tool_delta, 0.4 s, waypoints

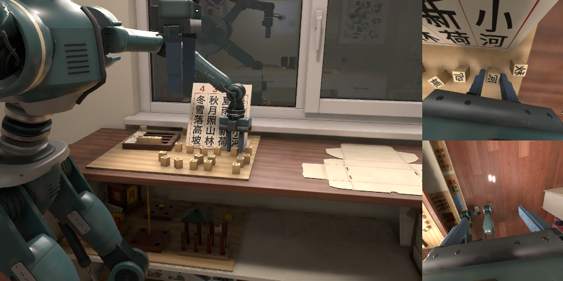R -46 86 643, 0 100 0, -12 0 -99, 110. L 88 441 1379, -1 100 -1, 93 0 -36, 33. Base. Camera 478, 0 28 96, 100 0 0

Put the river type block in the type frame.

L500500500500500500467 B500500500
